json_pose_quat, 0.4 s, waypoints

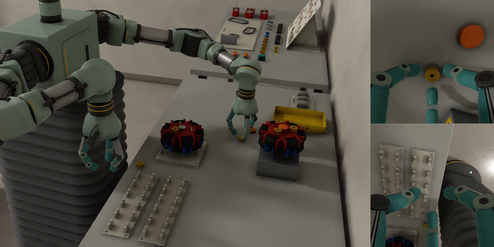R 343 -298 1020, 0 0 -100, -95 30 0, 39, tips 0 -27 147, 24 13 147, -24 14 146. L 600 251 853, 0 1 -100, 56 83 0, 38, tips 0 27 147, 24 -14 147, -24 -13 147. Base. Camera 804 -1087 1651, -26 83 -50, 95 32 2
{"right": {"position": [0.343, -0.298, 1.020], "rotation": [0.001, -0.591, 0.807, 0.001], "gripper": 0.039, "thumb": [0.000, -0.027, 0.147], "index": [0.024, 0.013, 0.147], "middle": [-0.024, 0.014, 0.146]}, "left": {"position": [0.600, 0.251, 0.853], "rotation": [0.003, -0.292, -0.956, -0.003], "gripper": 0.038, "thumb": [0.000, 0.027, 0.147], "index": [0.024, -0.014, 0.147], "middle": [-0.024, -0.013, 0.147]}, "base": [0.000, 0.000, 0.000]}

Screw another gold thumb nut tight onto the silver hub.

{"right": {"rotation": [0.001, -0.591, 0.807, 0.000], "gripper": 0.038}, "left": {"position": [0.602, 0.247, 0.839], "rotation": [0.002, -0.290, -0.957, -0.002], "thumb": [0.000, 0.027, 0.146], "index": [0.023, -0.014, 0.147], "middle": [-0.023, -0.014, 0.147]}}
